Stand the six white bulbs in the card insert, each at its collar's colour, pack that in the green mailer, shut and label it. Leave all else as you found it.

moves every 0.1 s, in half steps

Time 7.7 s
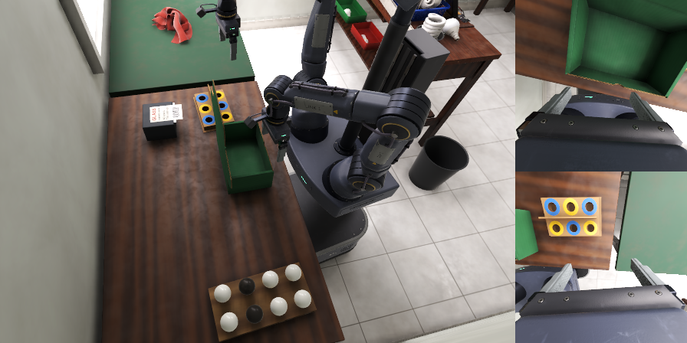C556 R476687511500600500461500592110e554627517 L517706414500600500461500592110e581625374

R502498500 L502500500
E510500
L502498500 E535500
E566500
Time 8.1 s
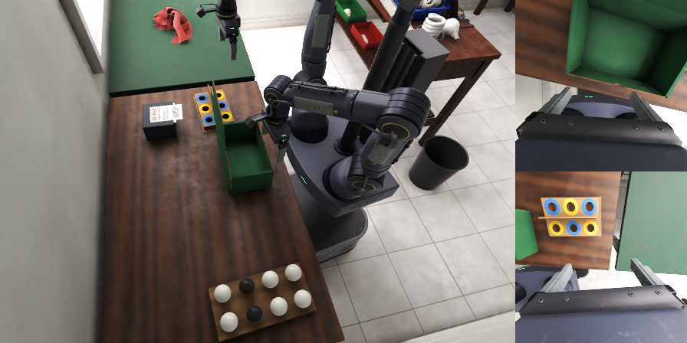C556 R476687511500600500461500592110e554627517 L517706414500600500461500592110e581625374

E586501
E586501
E563501
hold
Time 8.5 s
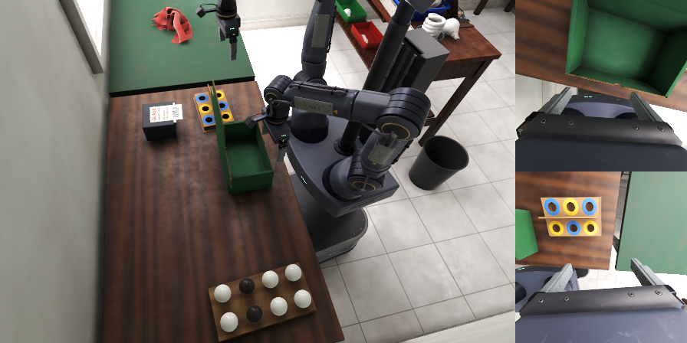C556 R476687511500600500461500592110e554627517 L517706414500600500461500592110e581625374

hold
hold
hold
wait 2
R499504491497490501495 L510498480499500502497
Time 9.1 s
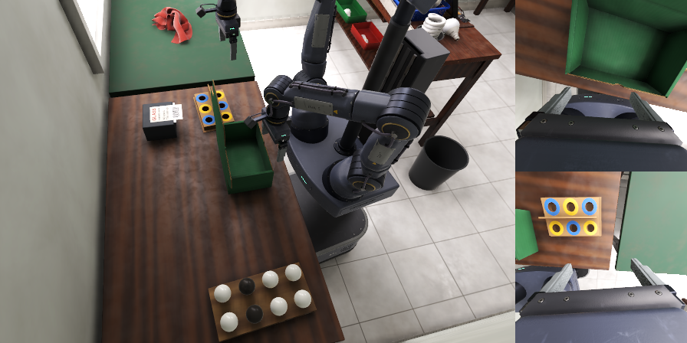C556 R476687511500600500461500592110e554627517 L517706414500600500461500592110e581625374

R494512482494478504484 L519494458498502504491
R491518470489466506500 L530490432500504504500
R487524462486456507472 L539486412500504506485
R484528454484446508500 L547486396497504507500
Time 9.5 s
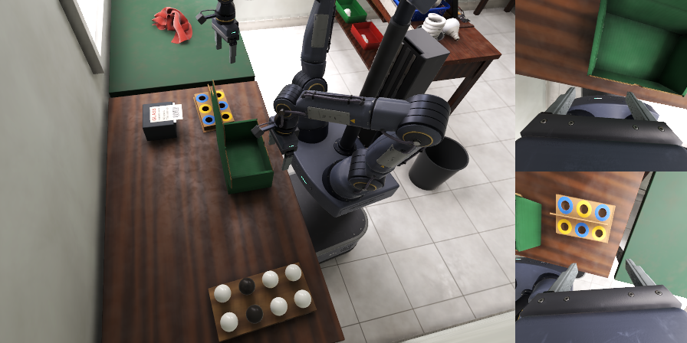C556 R474691505498600493441505580083e553627517 L523705401497600500463499593094e594625369

R482530454484442508486 L550484391497506507493
R483532452484442508500 L551484387498506506500
R483532452483442510487 L549484386496506505493
R484530454481442509500 L549484388495506507500
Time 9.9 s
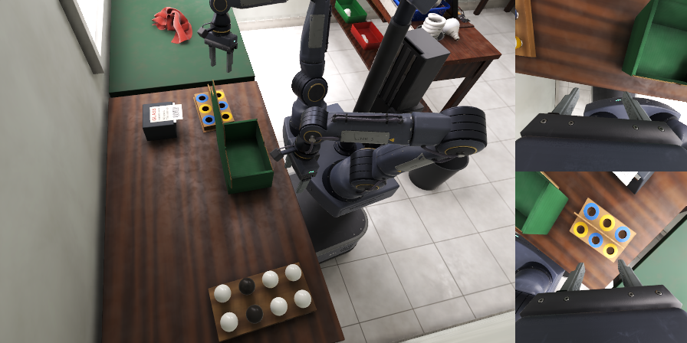C556 R470698495498598479413508548056e548627515 L533701377492600498468499595080e614629367

R485532453481440509488 L552484385497506507493
R485532453482440508500 L552484385497506507500
R484532454483440510488 L550482384497506507492
R485530457483442510500 L549482382495506507500e541516511
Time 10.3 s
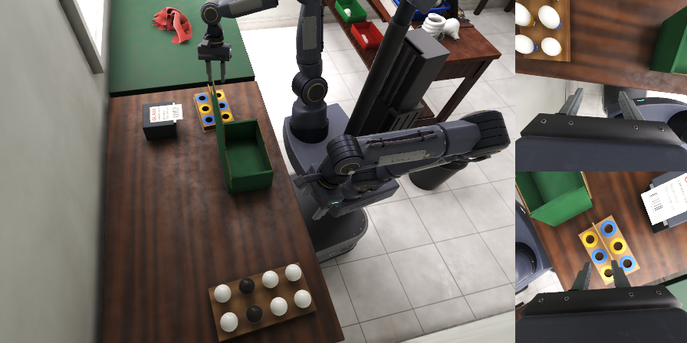C556 R467705485505594467400506504032e538627512 L544698353485599497472499596065e629633370

R488526460484448508495 L548484388495506507495
R491526468487460505500 L544486399496504505500
R494528478491470505500 L538486414498504506500
R496526488494482504500 L529490436
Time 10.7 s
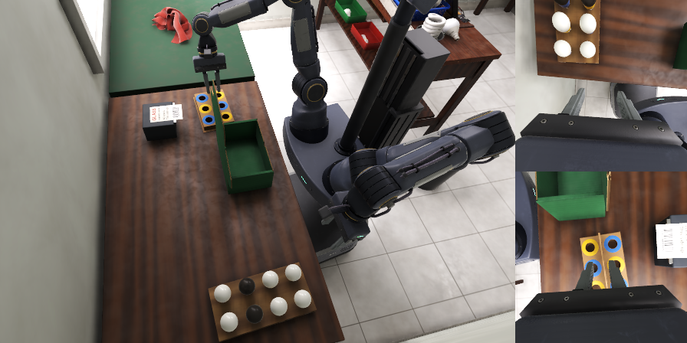C556 R464711478512591460404501473027e529628509 L553695331481598496476499597060e633635372

R500522496497492501500 L519494460497502501500
R501516498 L508496480497500501500
L503496493497500501497
R502500501 L501498498500500500497
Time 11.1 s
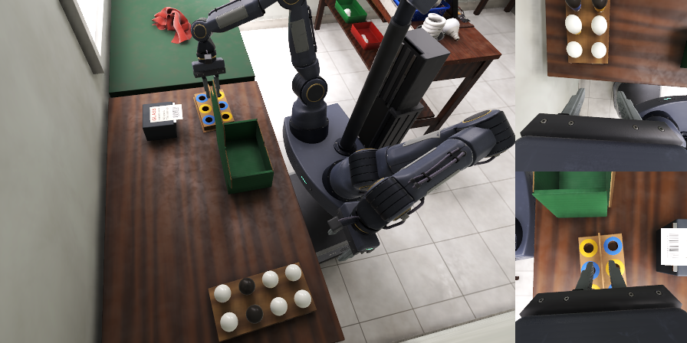C556 R464715477513591460405500469027e527629508 L556694326480598495477500597060e633635372

L502498501500500500500
hold
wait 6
R502498501
hold
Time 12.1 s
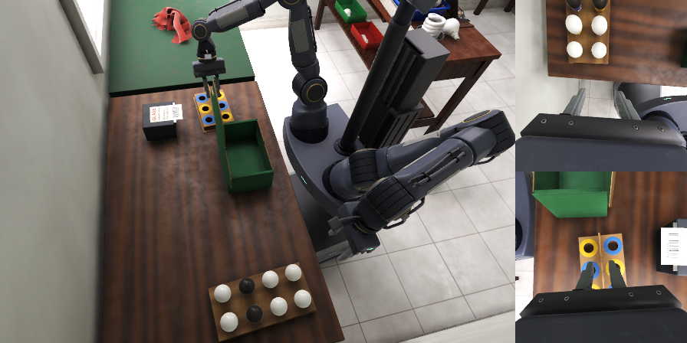C556 R464714477513591460405500469027e527629508 L556694326480598495477500597057e633635372

hold
hold
R501514503500498500497
R501528503502498501500
R499540502
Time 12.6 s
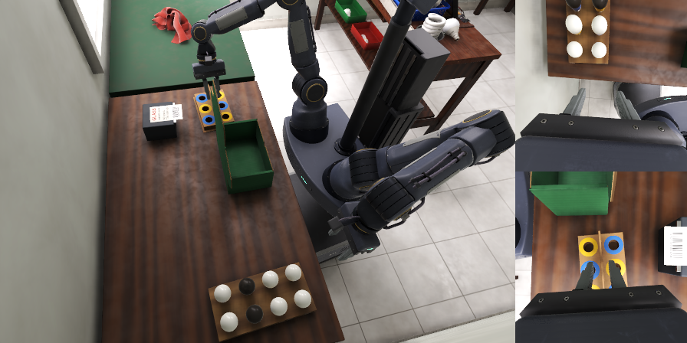C556 R464717477513591460405500468027e526629508 L556694326480598495477500597057e633635372

R502542501
R502536501
R502526501499500502488
R502514501
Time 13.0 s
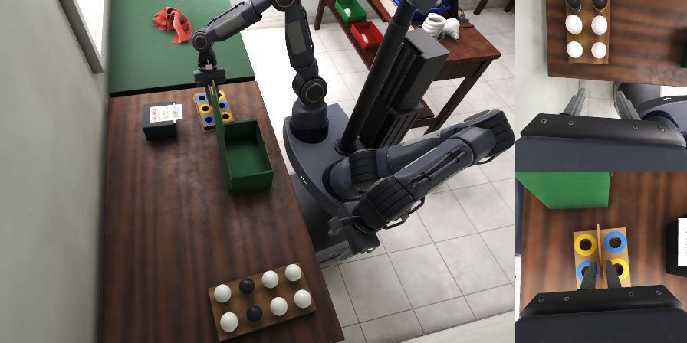C556 R464725477513591460405500468012e523630507 L556694326480598495477500597057e633635372

hold
hold
R500498500500500500488
hold
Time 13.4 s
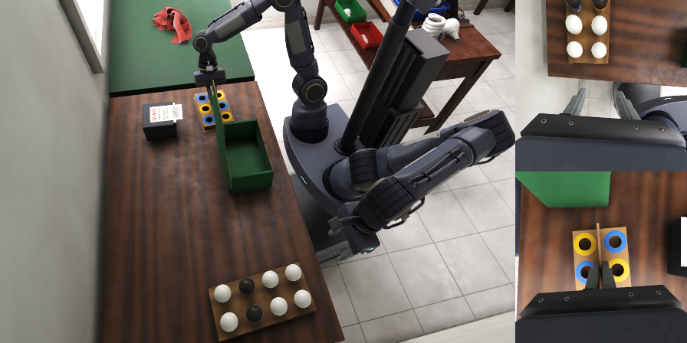C556 R464726477513591460405500468004e522631507 L556694326480598495477500597057e633635372

hold
hold
R511480505
R523462507
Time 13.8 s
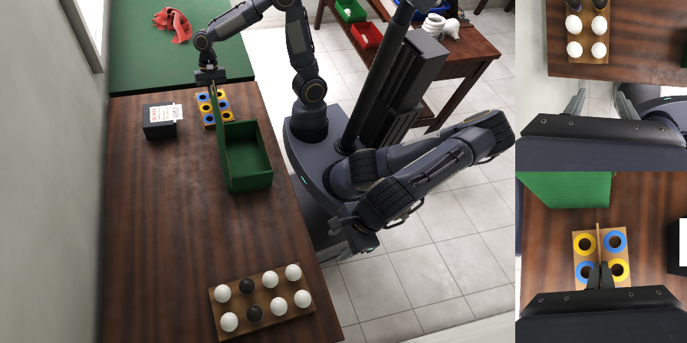C556 R465723478513591460405500468003e523630508 L555694326480598495477500597057e633635372

R544446509
R562440513
R573430513500502500500
R573422506501504498500
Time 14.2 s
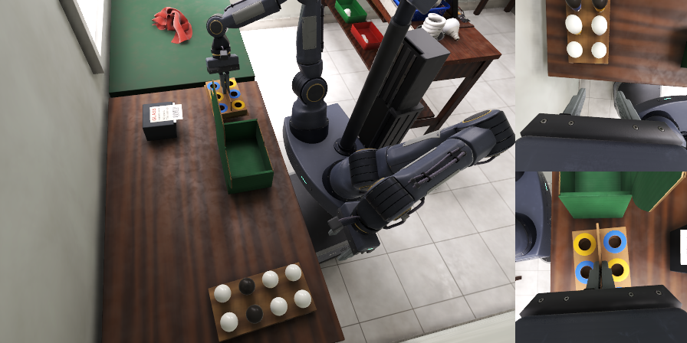C556 R478710480512591460405499470003e540627513 L556694326480598495477500597057e633635372

R560416486501508498500
R547416461498510499500
R535440432498508499500
R529466408
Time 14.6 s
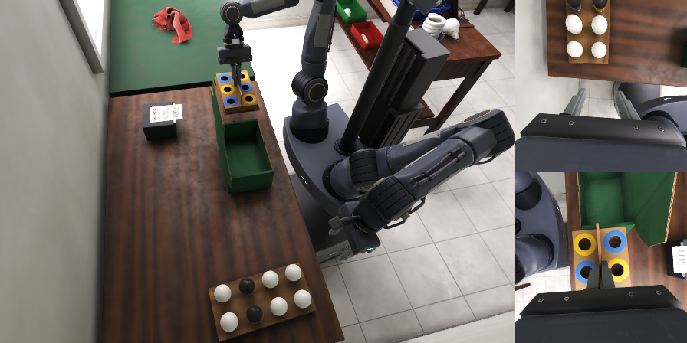C556 R487695470510591460403499475003e554627518 L556694326480598495477500597057e633635372

R526488396501502498500
R525498393
R525500393
R525500393
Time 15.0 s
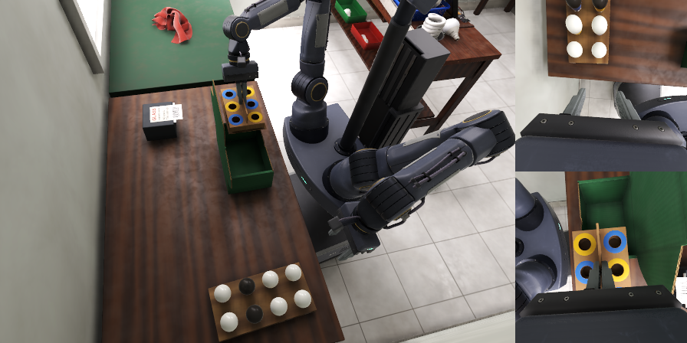C556 R493695447510591460403500476003e549627517 L556694326480598495477500597057e633635372

R525500393
R525500391
R525500393
R524500391
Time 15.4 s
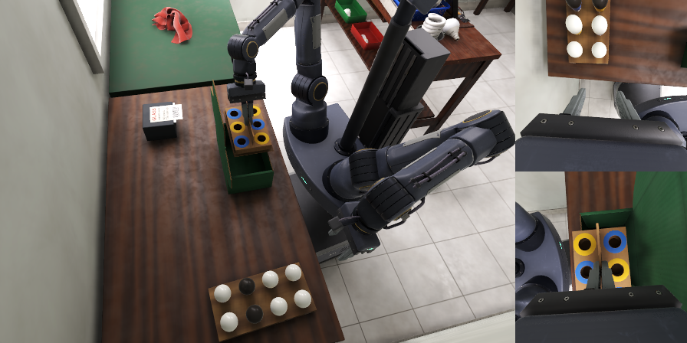C556 R498695424510591460403500476003e539626511 L556694325480598495477500597057e633635372

R523498393
R525500393
R525500393 L501498503
R525500391
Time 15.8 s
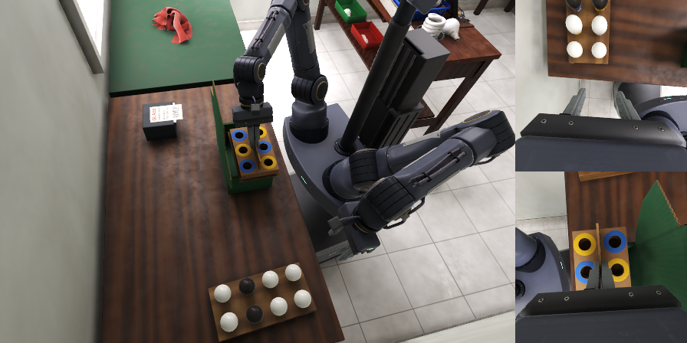C556 R503695400510591460403500476003e527627497 L556694326480598495477500597057e633635372

R524498395
R526498396
R526500396
R525500398
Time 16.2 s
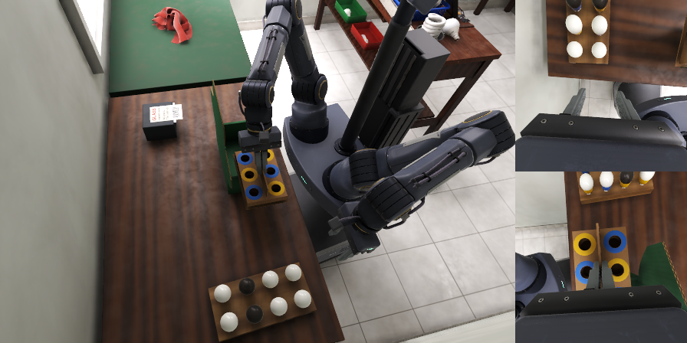C556 R509695378510591460403500476003e521629479 L556694326480598495477500597057e633635372

R524502395
R523506397
R519524417
R514542439
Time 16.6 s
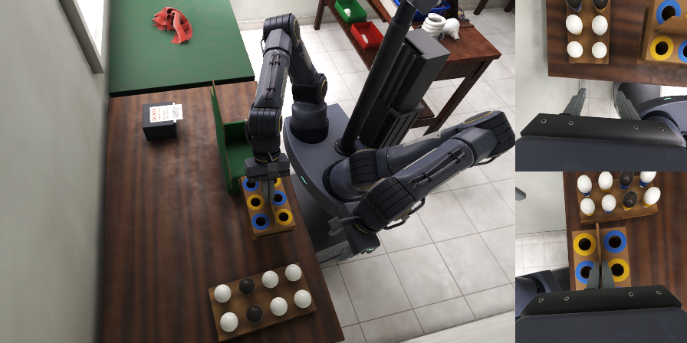C556 R513699358510591460403500476003e519634459 L556694325480598495477500597057e633635372

R508556464
R504564484
R501568498
R501570503
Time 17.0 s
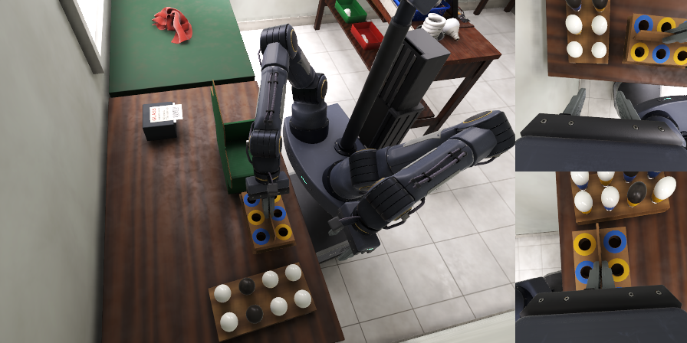C556 R514714354510591460403500476003e517638453 L556694326480598495477500597057e633635372

R501554503
R501540503
R501520503
R500506504
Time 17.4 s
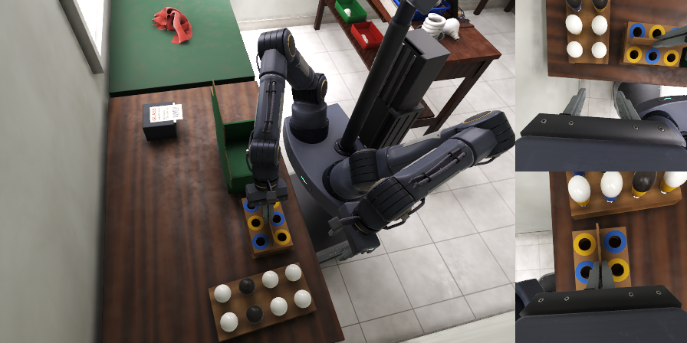C556 R514721354510591460403500476003e516640451 L556694325480598495477500597057e633635372

hold
R499498502
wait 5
R500498504
hold
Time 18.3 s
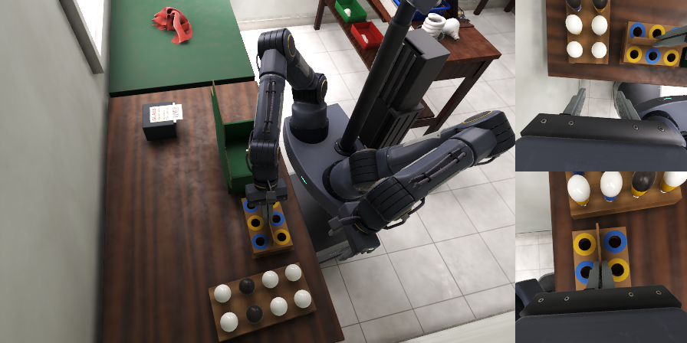C556 R514721354510591460403500476003e515640451 L556694325480598495477500597057e633635372

hold
hold
R501506503
R501516503
R501522503
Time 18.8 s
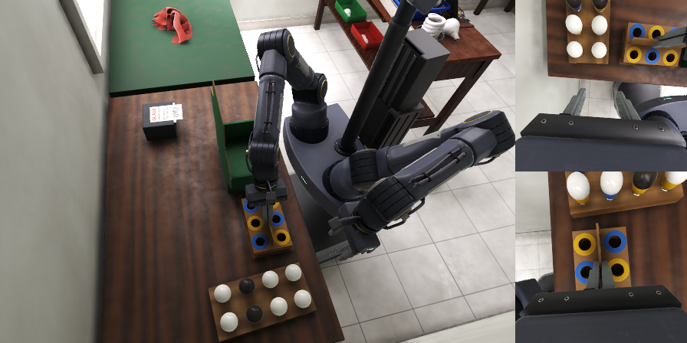C556 R514723354510591460403500476003e515641450 L556694325480598495477500597057e633635372

R501518503498500499519
R501510503
hold
hold
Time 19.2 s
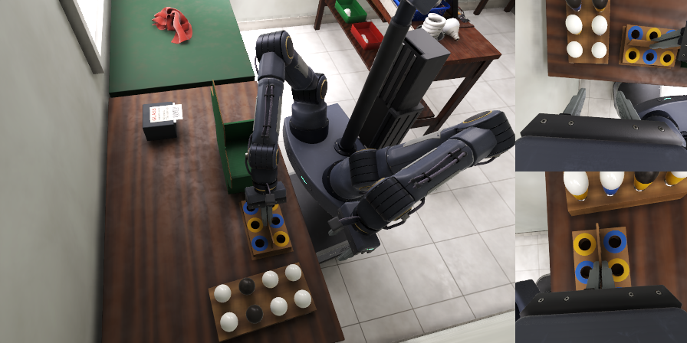C556 R514726354510591459403500476004e514641450 L556694325480598495477500597057e633635372

hold
hold
hold
hold
R501478503
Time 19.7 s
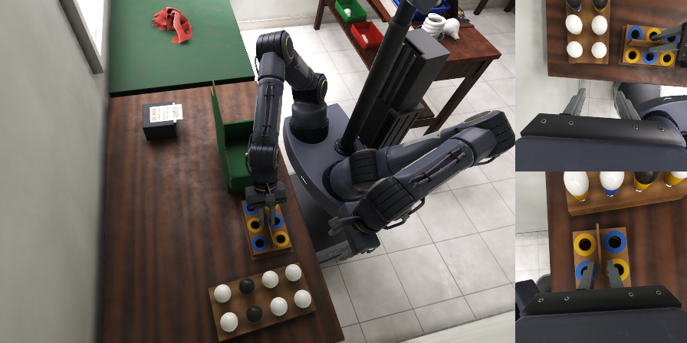C556 R514726354510591459403500476022e514641450 L556694325480598495477500597057e633635372

R500454504
R498430521502500501500
R492420544504500502500
R484430580507500503500
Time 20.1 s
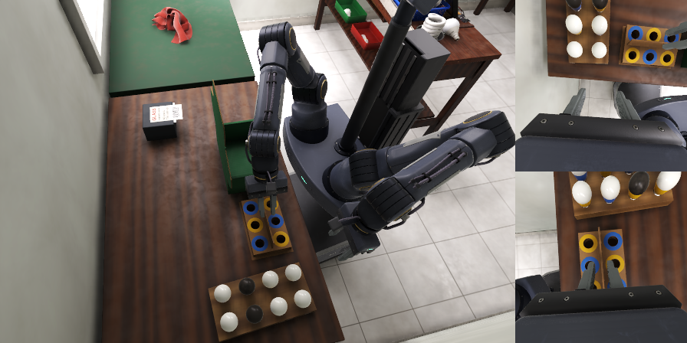C556 R513713358510591460403500476022e516637456 L556694325480598495477500597057e633635372

R478450610510500502500
R475462624510500502500
R476464626512500503500
R477464625513500501500
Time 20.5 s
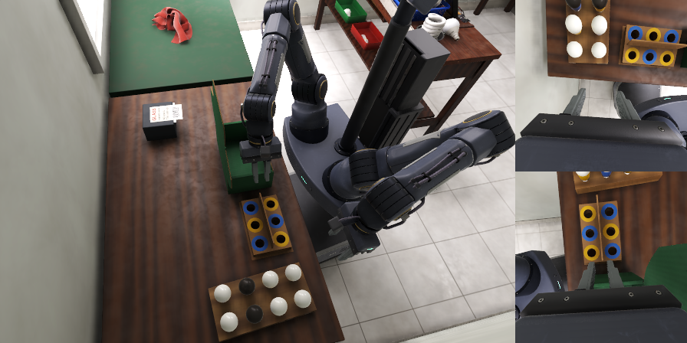C556 R508703383507594467403499476022e520630476 L556694326480598496477500597057e633635372

R475464628513500501500
R474464630512500503500
R476464626512500503500
R474464626512500503500
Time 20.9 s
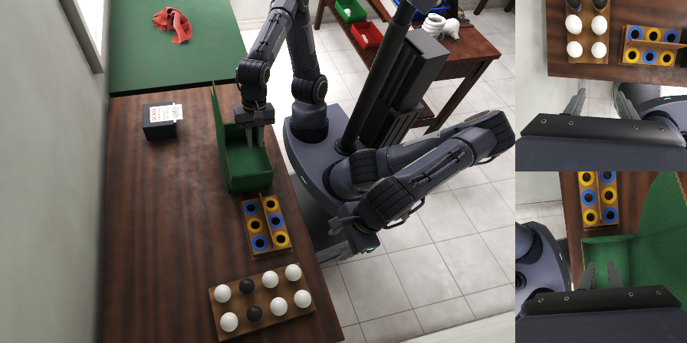C556 R502695409506596474403500477022e528626496 L556694326480598496477500597057e633635372

R473462627513500501500
R473462627513500501500
R474464626512500503500 L497500501
R475464628512500503500 L484508496
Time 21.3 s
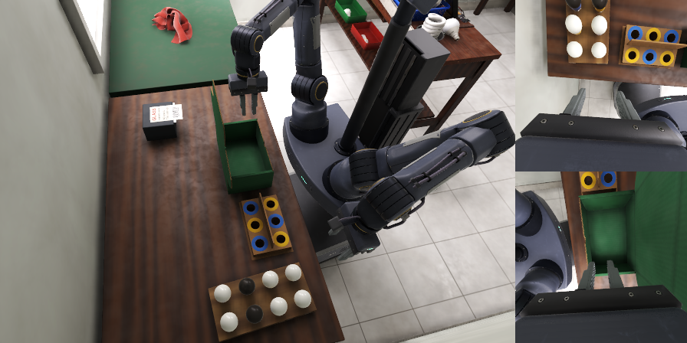C556 R497688435504598482403500477022e539626510 L555694326480598495477500597057e632635372

R471462629514500504500 L468518489
R459464619514500502500 L446530480
R442466604514500502500 L429540473
R415476554514500502500 L422546470500498500500
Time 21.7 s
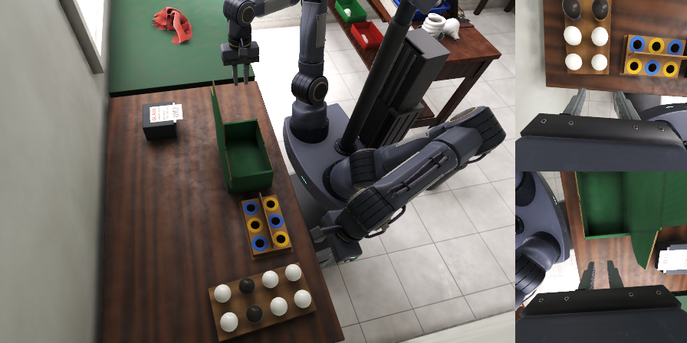C556 R488680460503600491403500477022e546627516 L545701322480598496477500597057e619630369

R395488502514500504503 L425548471
R400498474514502504500 L443548476
R423502470 L467546486
R456506480506500502500 L488538493
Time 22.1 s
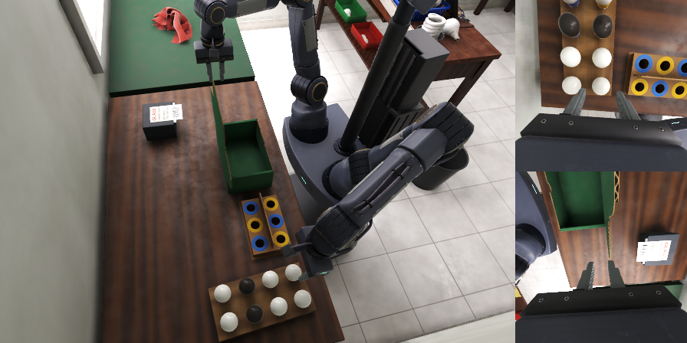C556 R469678458501600499402501478025e531627505 L532711316480598496476499597057e600626367

R480510492 L496528498
R493508495 L499516502
R498504499 L502506501
hold
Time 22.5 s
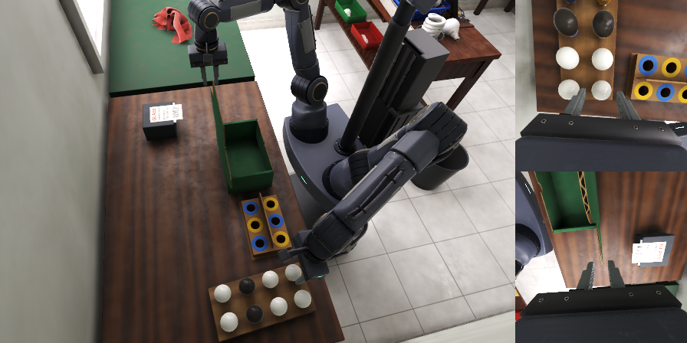C556 R466680456501600500403501478025e528627503 L532715316480598495476500597057e597626366

hold
L501498503
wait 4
R502500501
hold
hold
hold
R502498501 L499510502
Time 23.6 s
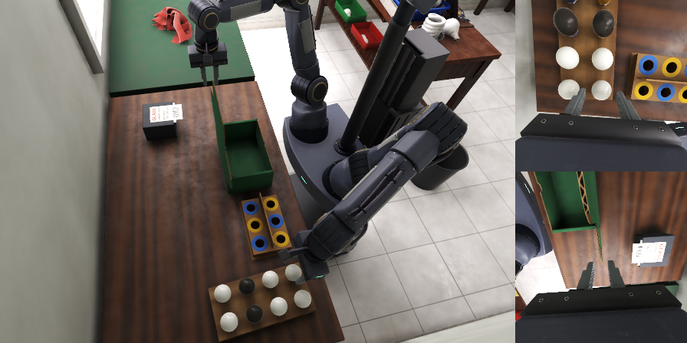C556 R466680456501600500403501478025e528627503 L532716316480598495476500597057e597626366

L497524503
L498534504
L499536502
L502532501
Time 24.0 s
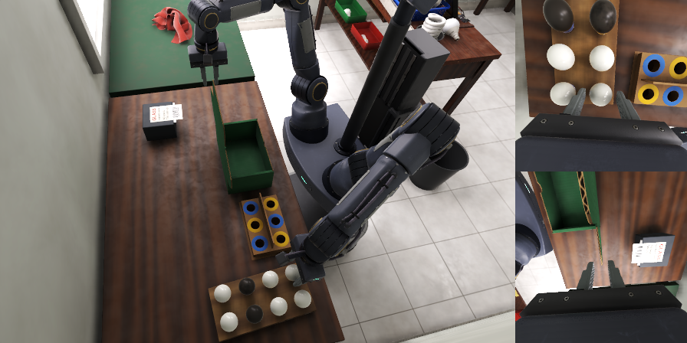C556 R466680456501600500403501478025e528627503 L531723317480598495476500597057e593626366

L502524501
L502512501
hold
hold
L502498501500500500485
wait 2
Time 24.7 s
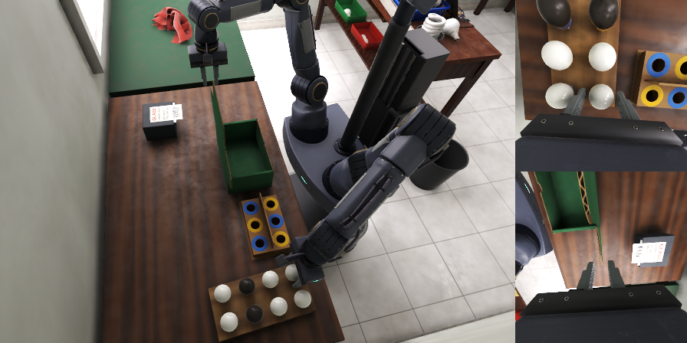C556 R466680456501600500403501478025e528627503 L531726316480598496476500597057e591627365

hold
hold
hold
hold
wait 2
